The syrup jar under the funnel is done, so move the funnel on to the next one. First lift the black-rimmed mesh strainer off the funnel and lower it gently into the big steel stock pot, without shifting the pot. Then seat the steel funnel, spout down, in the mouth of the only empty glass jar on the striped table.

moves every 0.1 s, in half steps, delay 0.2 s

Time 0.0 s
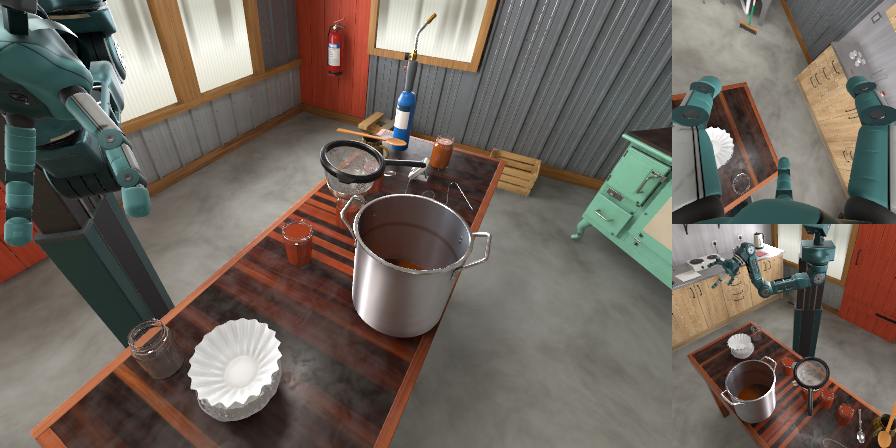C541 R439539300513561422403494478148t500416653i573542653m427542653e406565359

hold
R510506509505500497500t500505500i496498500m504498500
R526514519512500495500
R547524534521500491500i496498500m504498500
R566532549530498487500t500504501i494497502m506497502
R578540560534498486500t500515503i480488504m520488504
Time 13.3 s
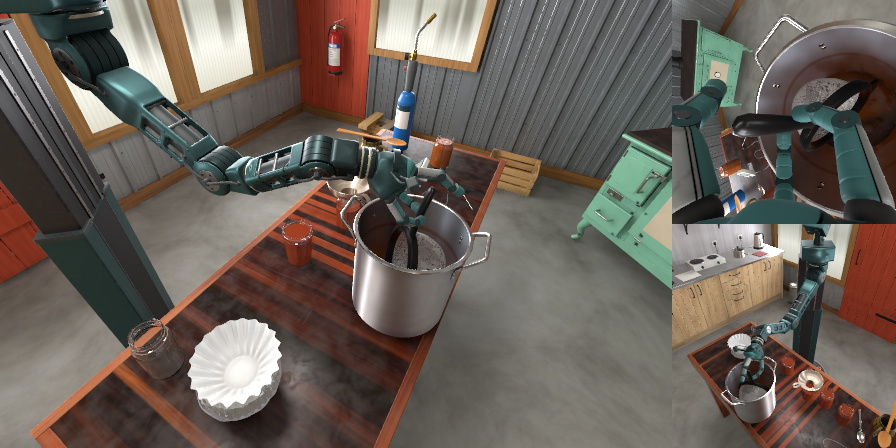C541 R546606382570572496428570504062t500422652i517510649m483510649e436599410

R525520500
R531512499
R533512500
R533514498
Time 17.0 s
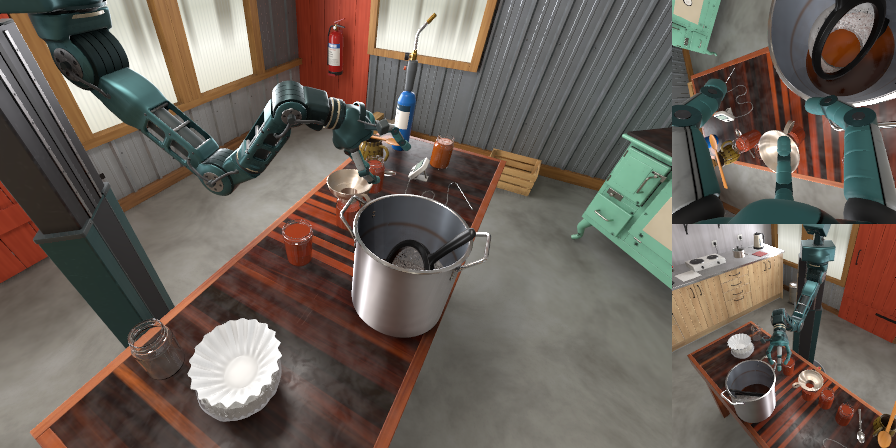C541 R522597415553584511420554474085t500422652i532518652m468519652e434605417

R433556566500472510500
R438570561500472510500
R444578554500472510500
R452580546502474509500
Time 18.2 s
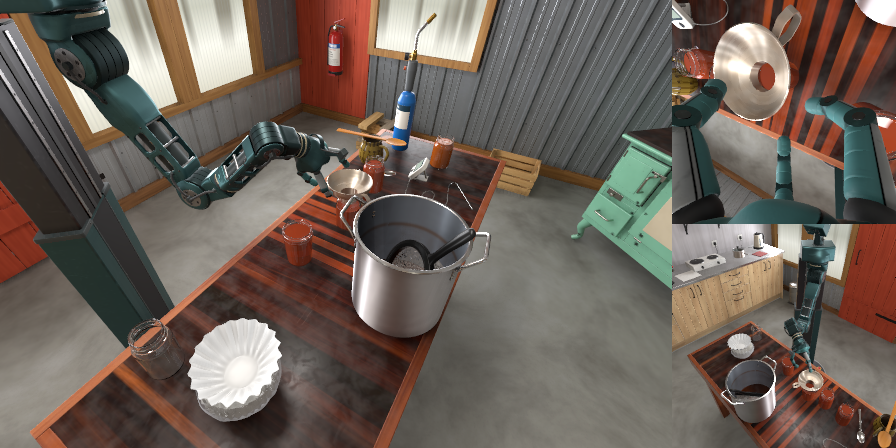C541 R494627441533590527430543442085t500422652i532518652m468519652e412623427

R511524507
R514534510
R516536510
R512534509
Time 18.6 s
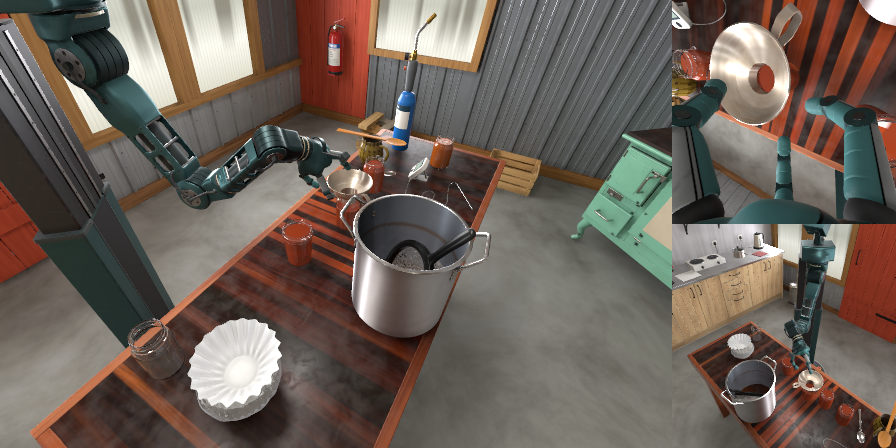C541 R496631442533590528430543443085t500422652i532518652m468519652e412624428

R509526506
R505514503
hold
hold
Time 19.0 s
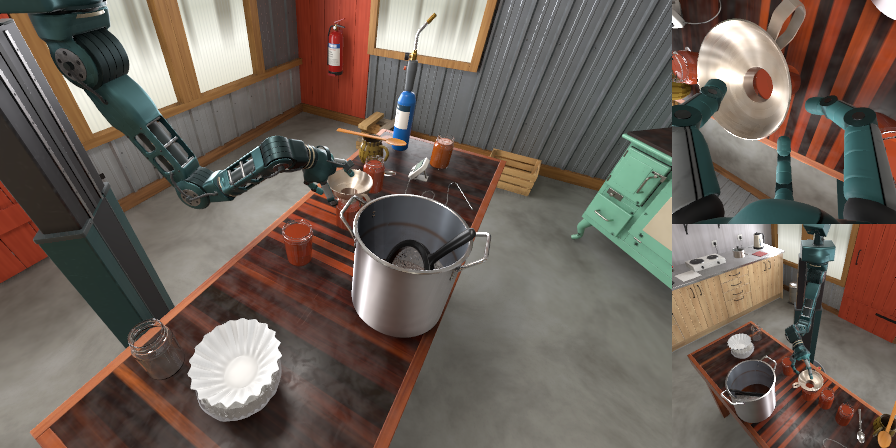C541 R498637444533590528430543443085t500422652i532518652m468519652e410624429

hold
Rt500524502i492495502m509495502
Rt500534503m508495502
Rt500530503i492495502m508495502
Rt500525501i492495502m508495502
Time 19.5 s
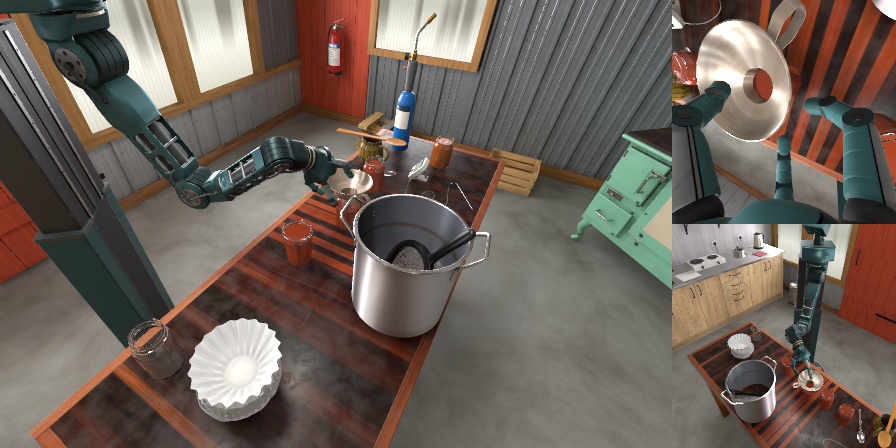C541 R499637444533590527430543443074t500433654i529517653m470517654e410625429

Rt500523499i491495501m509495501
Rt500523498i489494499m511494499
Rt500522496i487493497m513492497
Rt500521495i489494497m511494497
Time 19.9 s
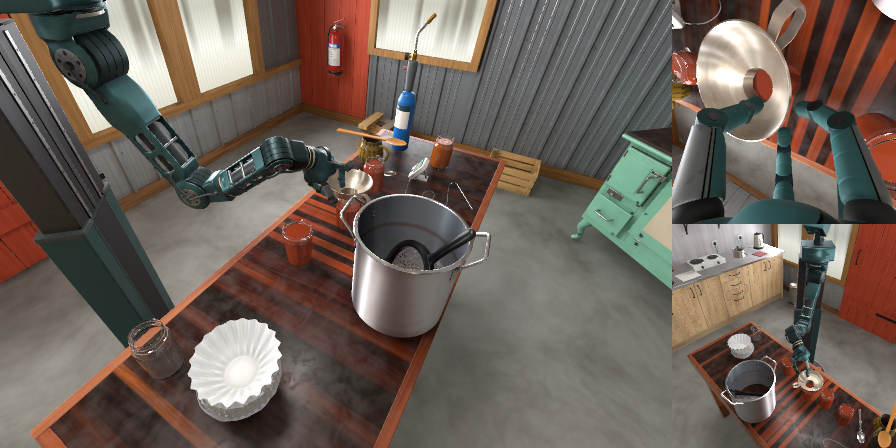C541 R499637444533590527430543443035t500468655i520511656m480511656e410625429

Rt500521494
Rt500517495
Rt500520492i496498499m504498499
Rt500522489i494496497m506497497
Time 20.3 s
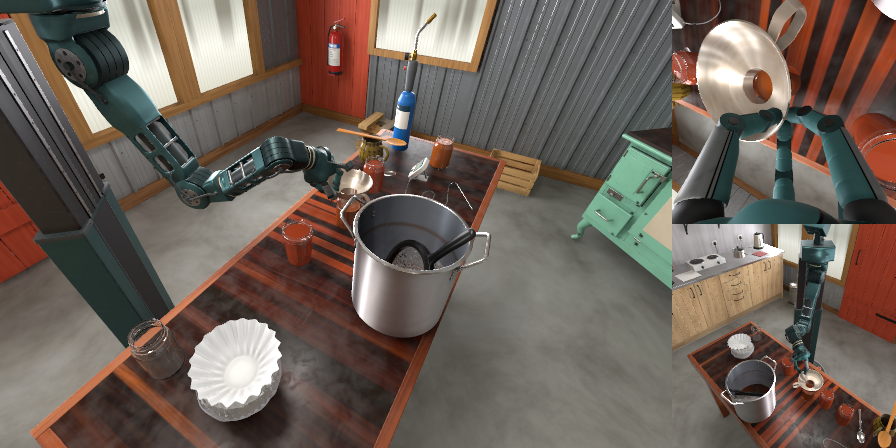C541 R499637444533590527430543443005t500490652i510506653m490506654e410625429

R500496500t500508496i491495495m509495495
R500478500t500514491i476486483m524486483
R500456500t500525482i465480469m535480469
R499440498t500531477i464479465m535480466
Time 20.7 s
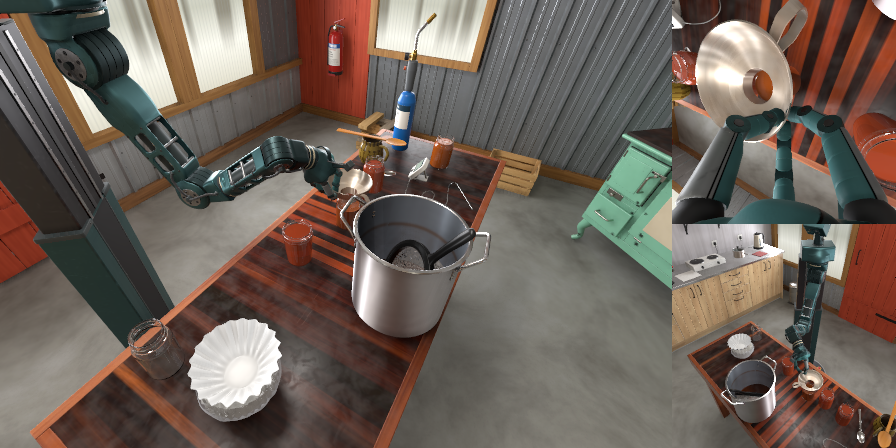C541 R499637444533590527430543443005t500491653i510506654m491505654e410624429

R495434495i466480466m534480466
R481442483500504500500m534481467
R465454465500510500500i466481467
R445474446500518500500
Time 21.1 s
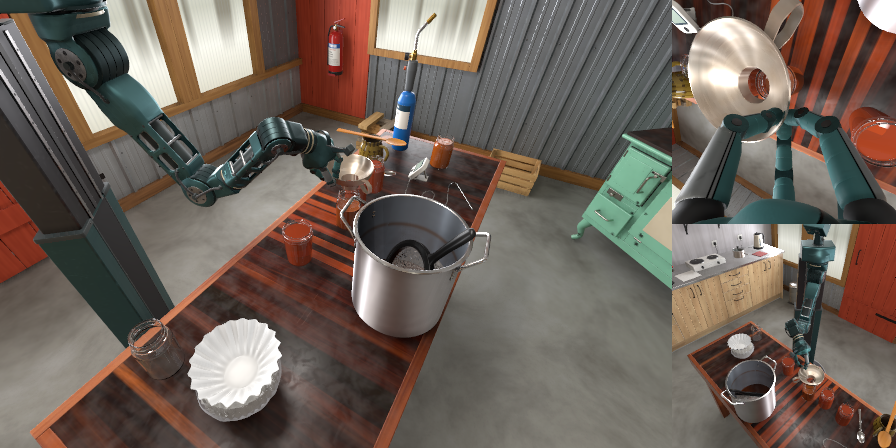C541 R498624443533590527430543443000t500490653i505503651m495503651e415622428

R430492430500524500500
R424500422500526500500
R425502420500526500500
R426504423500526500500
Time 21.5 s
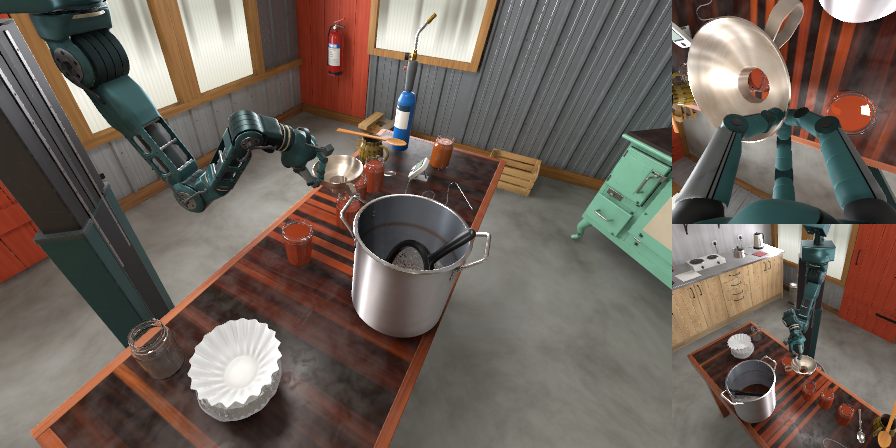C541 R486620431537590522423543453000t500490652i505503651m495503651e411624424

R426504423500526502500
R424502422500526502500
R424502422500526500500
R424504422500526500500
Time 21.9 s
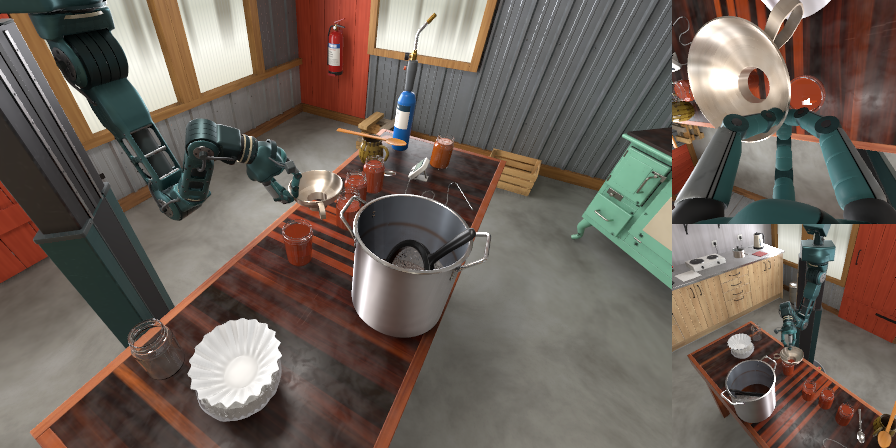C541 R470620414540590515415543469000t500490652i505503651m495503651e399628421

R425502420500526500500
R425502420500526502500
R427504421500526502500
R426504423500526502500
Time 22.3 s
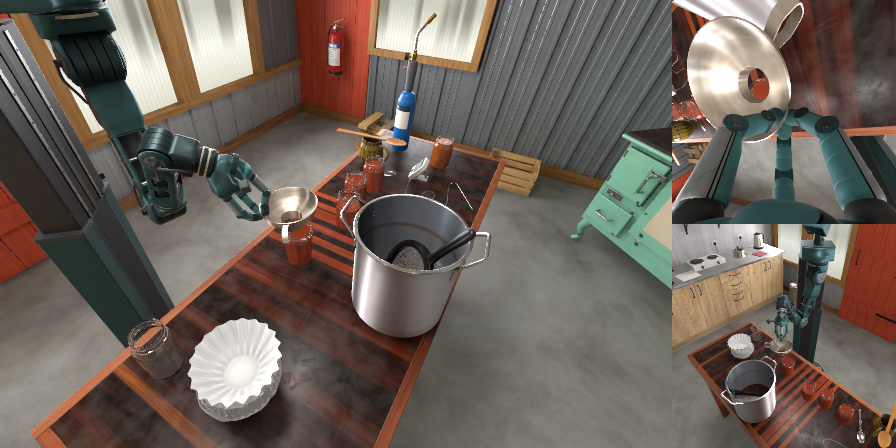C541 R454621397543590507411543485000t500490652i505503651m495503651e389630419

R426502423500526500500
R424502422500526500500
R425502420500526500500
R427502421498526501500
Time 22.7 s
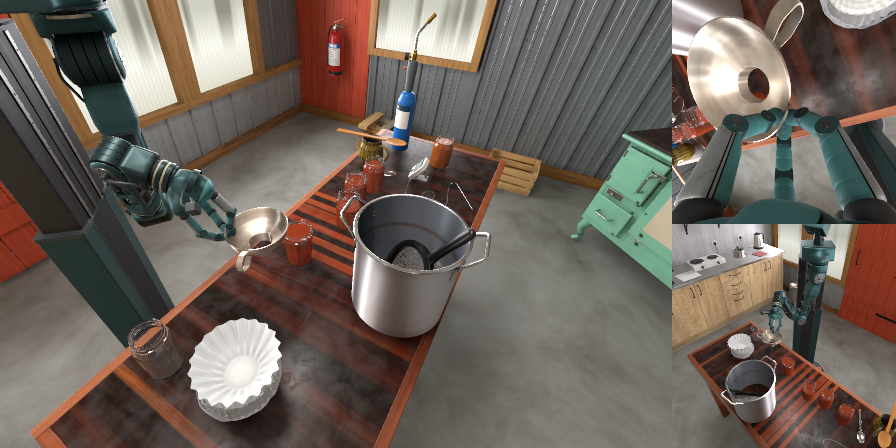C541 R438621381543590499410543503000t500490652i505503651m495503651e382631417

R426502423498526501500
R429502425500524502500
R434500431500524500500
R448500444500520500500
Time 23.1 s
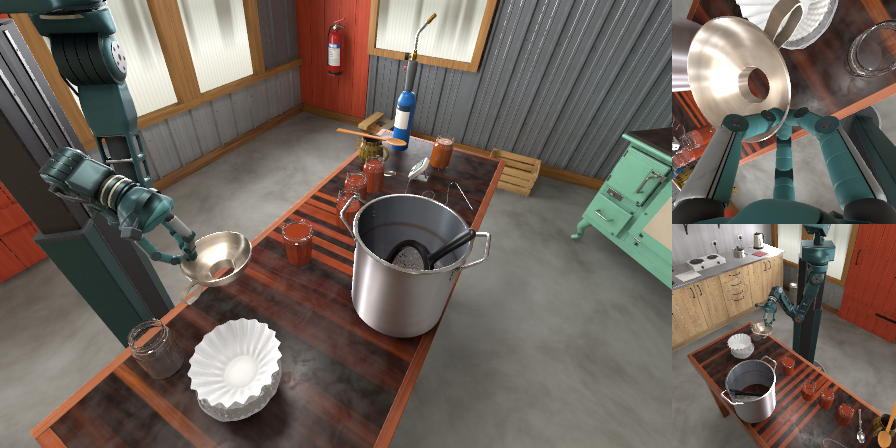C541 R423622364542590491412543519000t500490652i505503651m495503651e377630413

R464500462500514500500
R482500481
R495500495498502501500
R500500500
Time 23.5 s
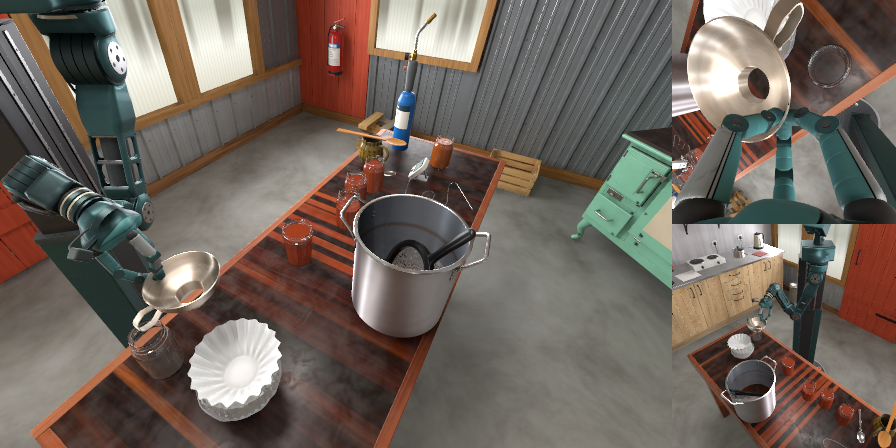C541 R413622353541590487415543530000t500490652i505503651m495503651e373629408

hold
R496500499
R480502489
R458504478501500502500
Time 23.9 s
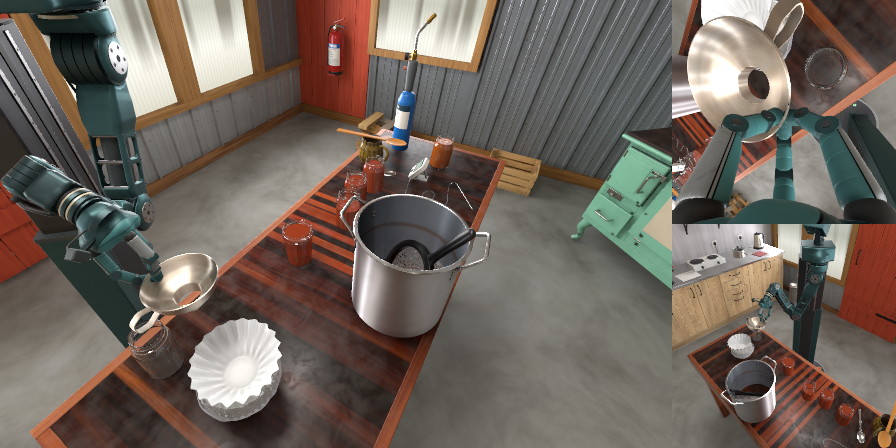C541 R412622353540590486415543530000t500490652i505503651m495503651e373629408

R439506465503500505500
R427510460502500507500
R427514460
R440518467501500504500
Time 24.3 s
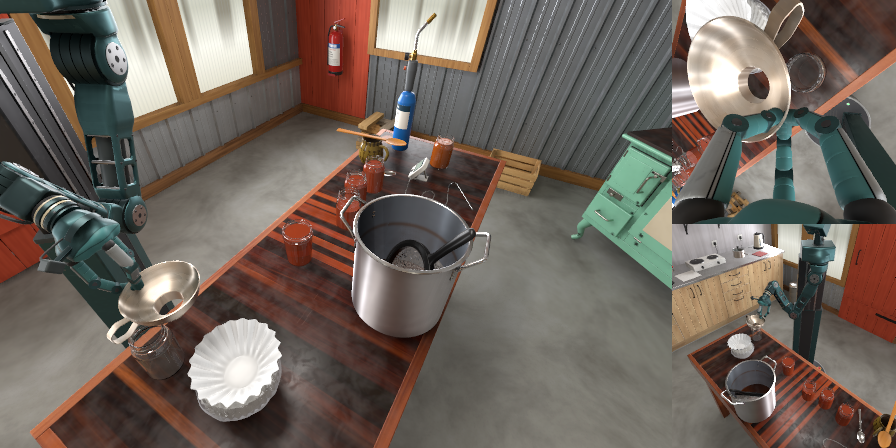C541 R403623348538592487414540531000t500490652i505503651m495503651e370628405

R463526481
R483528492
R496520499
hold
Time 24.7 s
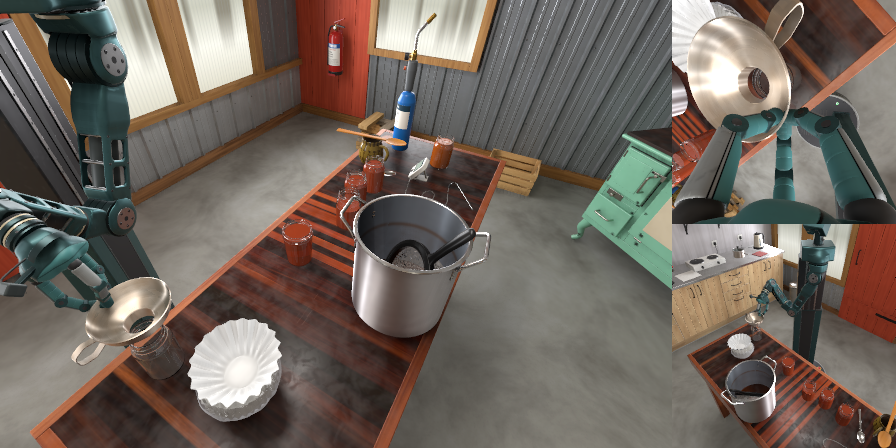C541 R392628342536593488413538531000t500490652i505503651m495503651e365626402

hold
hold
hold
R500504500
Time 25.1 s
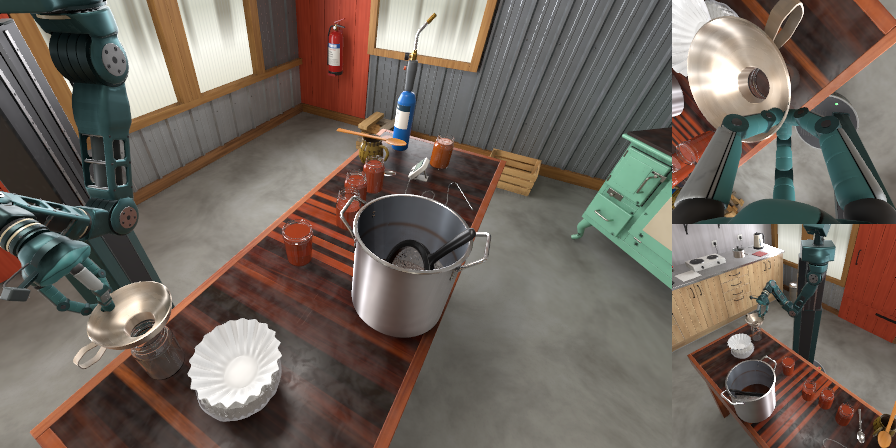C541 R392630342536593488413538531000t500490652i505503651m495503651e366627403

R500508500
R500512500
R500510500500500500500
R500510500
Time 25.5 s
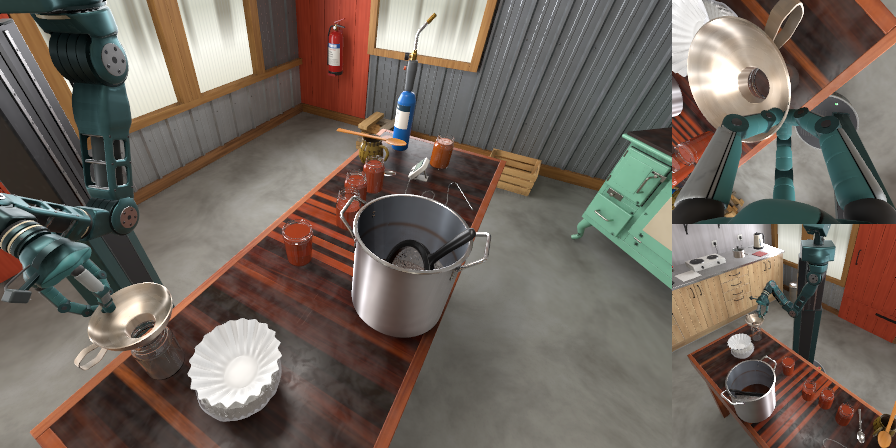C541 R392631342535593488413538531000t500490652i505503651m495503651e366627404

R500510500
R500512502
R500512502
R500512500
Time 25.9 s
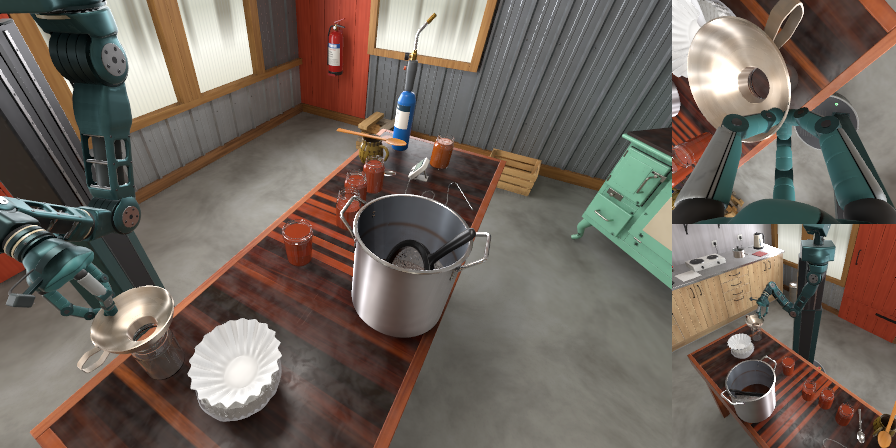C541 R392634342535593488413537531000t500490652i505503651m495503651e366627405

R500510500
R500510500
R500508500
hold
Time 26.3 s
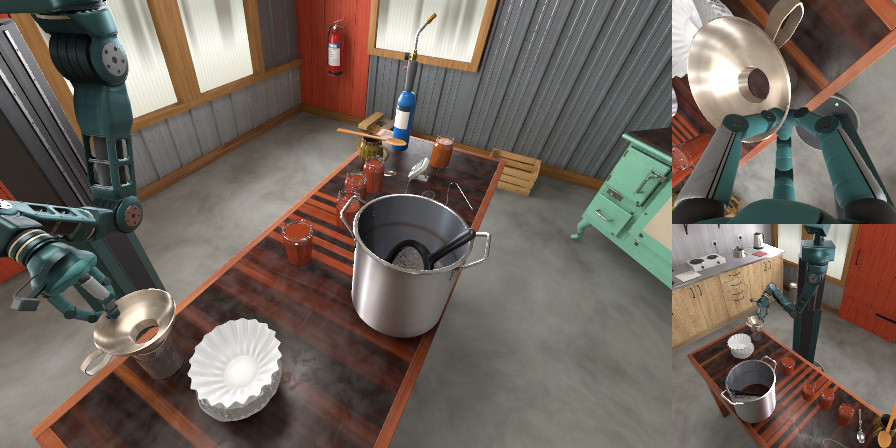C541 R392636342535593488413537531000t500490652i505503651m495503651e366628406

hold
hold
Rt500520489i478487483m522487483
Rt500504499i496498498m504498498
R498498501t500499500i501500500m499500500
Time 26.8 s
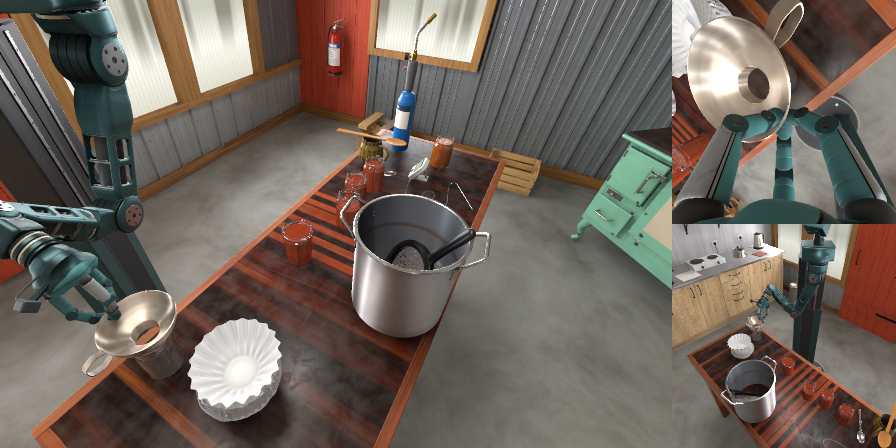C541 R392637342535593488413537531000t500490652i505503651m495503651e366628407

R498494501t500499500i501501500m499501500
R496490501t500499498i501501499m499501499
R496486501t500499498i501501499m498501499
R493476502t500494499i507504500m493504500
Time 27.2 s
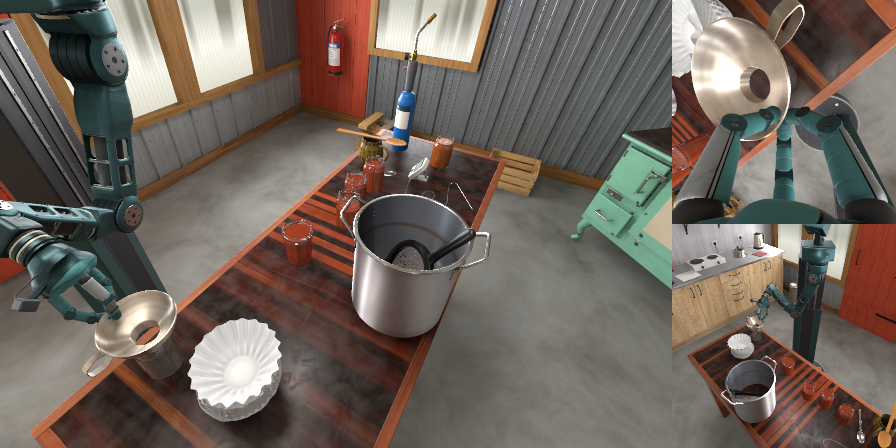C541 R391636342535593488413538531004t500487654i508504652m493504652e366628407

R489460503t500487499i512507501m488507501
R486444505t500483500i516509501m484509501
R485432505t500483500i518510501m482510501
R486428505t500483500i518510500m482510500
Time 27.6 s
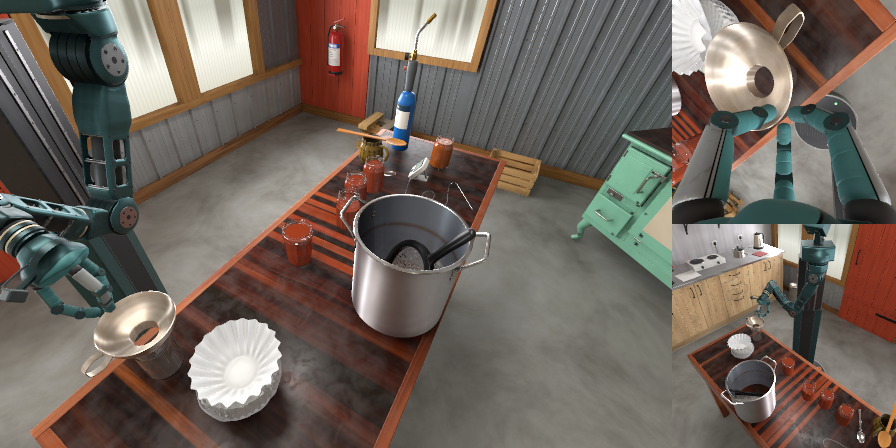C541 R389630342535593488413538531021t500478652i515509652m485508652e365627404

R488430505t500483500i517510500m482510500
R491444504t500482500i517510500m483510500
R493462502t500482500i517510500m483510500
R496482501t500489500
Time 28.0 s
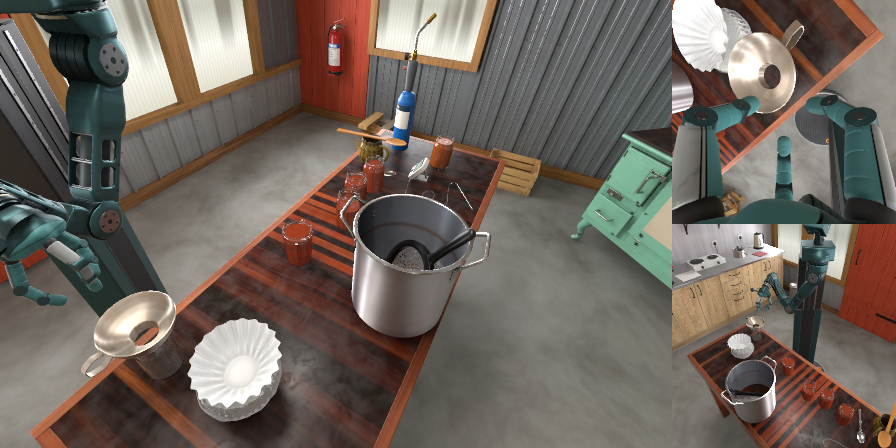C541 R387615343535593487413538531067t500457652i535520652m465520652e361622395

Rt500494500
hold
R502500500
hold
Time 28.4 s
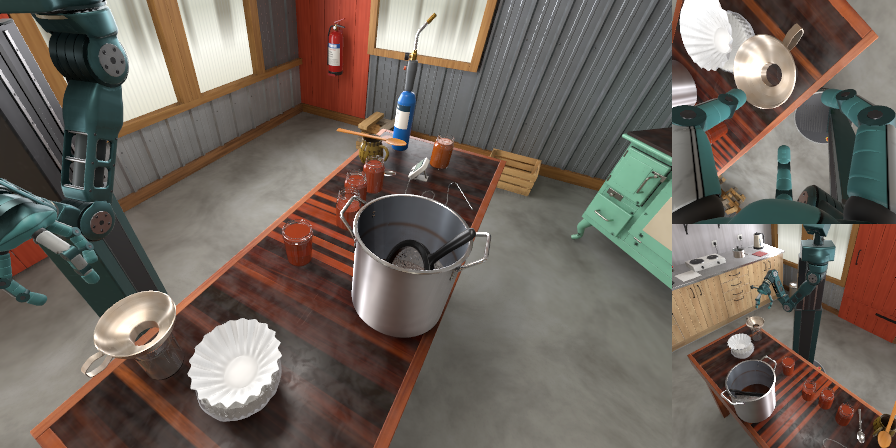C541 R386612344535593488413538531097t500443652i549528653m451528652e360620391

hold
hold
hold
hold
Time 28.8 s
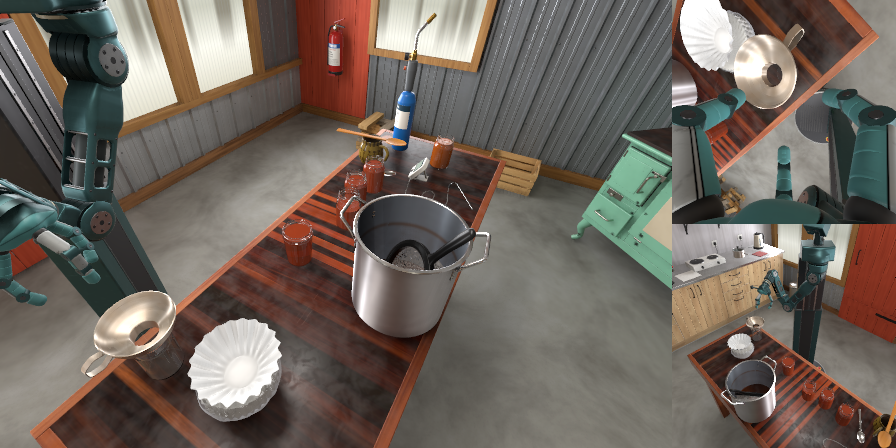C541 R386612344535593488413538531098t500443652i550529652m451528652e360620391

hold
hold
hold
hold
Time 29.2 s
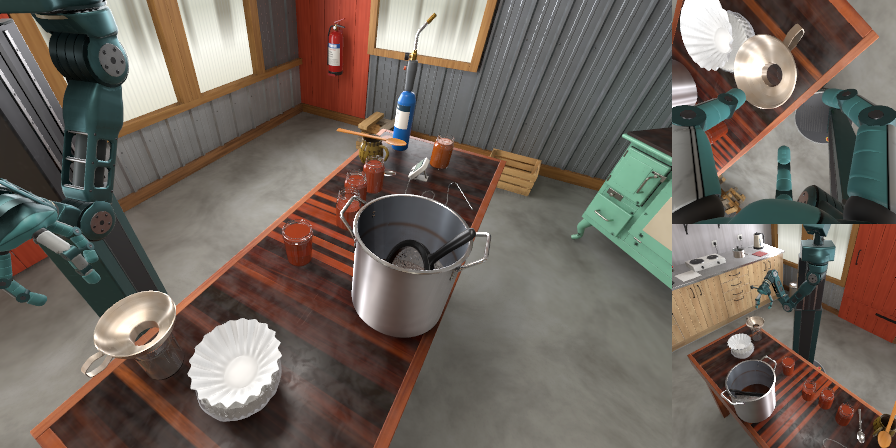C541 R386612344535593488413538531098t500443652i550529652m451528652e360620391

done
